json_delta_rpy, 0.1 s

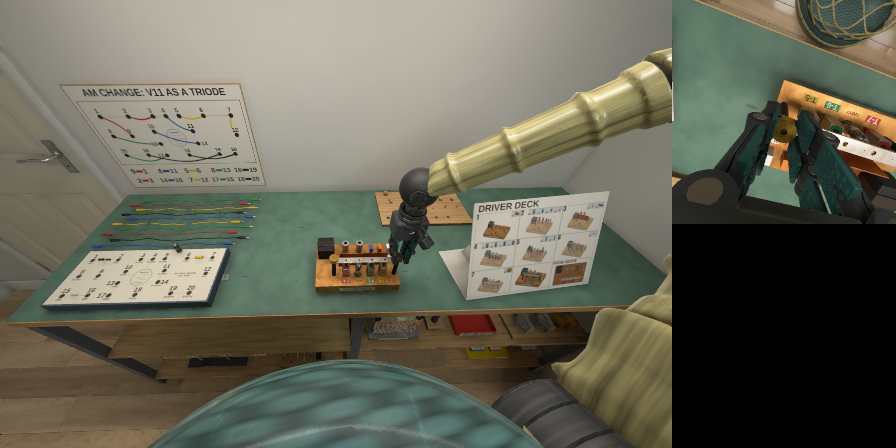R 503 -273 145, 0 0 -100, 12 99 0, 21. Base. Camera 130 -16 680, 69 -13 -71, -19 -98 0

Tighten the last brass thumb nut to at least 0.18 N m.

{"arm": {"position": {"x": 0.2, "y": 1.0, "z": -0.1}, "rotation": {"roll": 0.0, "pitch": 0.0, "yaw": -11.8}, "grip": 0.00}}
